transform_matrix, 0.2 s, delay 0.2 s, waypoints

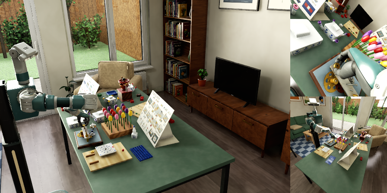R 393 86 843, -2 1 -100, 92 38 -1, 16, tips 14 32 124, 24 63 125, 6 63 125, -10 40 65, -21 39 58. Base. Camera 89 -1713 1787, 39 84 -38, 90 -43 -4
matrix: -0.381 0.925 -0.018 0.393 0.925 0.381 0.014 0.086 0.020 -0.011 -1.000 0.843; gripper: 0.016; thumb: 0.014 0.032 0.124; index: 0.024 0.063 0.125; middle: 0.006 0.063 0.125; ring: -0.010 0.040 0.065; little: -0.021 0.039 0.058
base: 0.000 0.000 0.000

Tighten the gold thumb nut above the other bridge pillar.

matrix: 0.514 0.858 -0.006 0.395 0.857 -0.514 0.018 0.086 0.013 -0.015 -1.000 0.843; gripper: 0.001; thumb: 0.016 0.045 0.120; index: 0.023 0.056 0.123; middle: 0.006 0.056 0.123; ring: -0.010 0.040 0.060; little: -0.021 0.040 0.055
base: 0.000 -0.001 0.000
